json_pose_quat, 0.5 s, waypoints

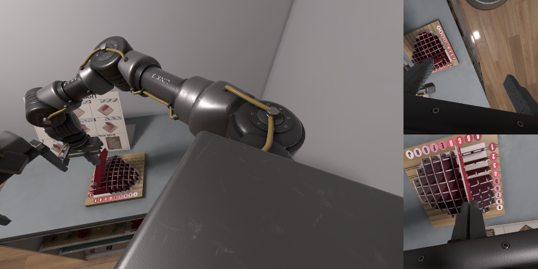R 611 -221 156, 0 0 -100, 83 56 0, 1. L 454 -56 394, 0 0 -100, 0 100 0, 110. Base. Head -66 49. Camera 83 -71 729, 27 -60 -75, -91 -41 0
{"right": {"position": [0.611, -0.221, 0.156], "rotation": [0.001, -0.468, -0.883, 0.000], "gripper": 0.001}, "left": {"position": [0.454, -0.056, 0.394], "rotation": [0.001, 0.000, -1.000, 0.000], "gripper": 0.110}, "base": [0.000, 0.000, 0.000], "head": [-1.144, 0.855]}

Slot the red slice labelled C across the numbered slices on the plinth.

{"right": {"position": [0.612, -0.222, 0.142], "rotation": [0.001, -0.469, -0.883, -0.001], "gripper": 0.000}}
